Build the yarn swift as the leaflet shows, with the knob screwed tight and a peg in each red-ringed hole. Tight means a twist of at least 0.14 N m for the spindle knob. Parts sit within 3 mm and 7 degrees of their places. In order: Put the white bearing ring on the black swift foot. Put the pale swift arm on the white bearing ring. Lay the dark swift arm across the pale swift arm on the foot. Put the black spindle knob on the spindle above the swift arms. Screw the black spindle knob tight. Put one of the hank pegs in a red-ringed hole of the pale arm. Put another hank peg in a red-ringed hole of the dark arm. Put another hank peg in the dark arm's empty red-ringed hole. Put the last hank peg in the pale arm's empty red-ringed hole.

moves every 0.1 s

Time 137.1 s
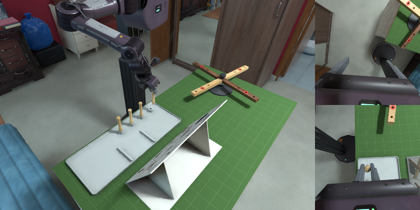C541 R493657455527591532576501435017e409566459 L594604619500600500451500413110e543529671

R539489513500501500500
R545487515500502501500
R548487515
R549487516499502500500
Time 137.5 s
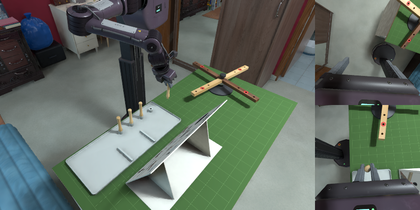C541 R514652461527591532574501433017e422567449 L595604619499600500451500413110e543529671

R549487516
R549486516500502500500
R549486516e549495484
R548487516500502500500e550493489
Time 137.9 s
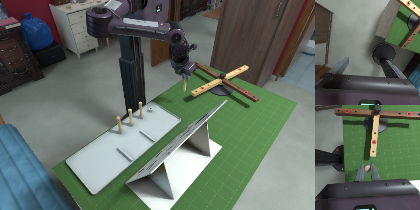C541 R536646468527591531572502431017e442567441 L594604619499600500451500413110e543529671

R548487516500502500500e551494491
R547489519500503501500e552495496
R547491521500504501500
R546491523500505502500
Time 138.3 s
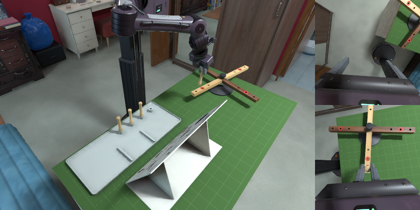C541 R558642477527592529569503427017e465564439 L595604619499600500451500413110e543529672

R545492526500505502500
R544494527500505502500
R544495527500506502500
R544495528500505501500e551495523
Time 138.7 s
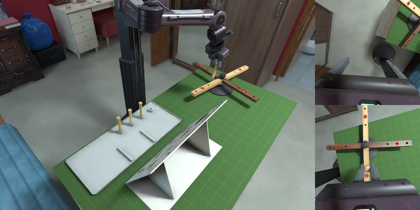C541 R578640489525593528562506422017e488564445 L595604619499600500451500413110e543529672

R543496528500505501500
R542496530500504500500
R540497532500503499500
R540498533499503498500
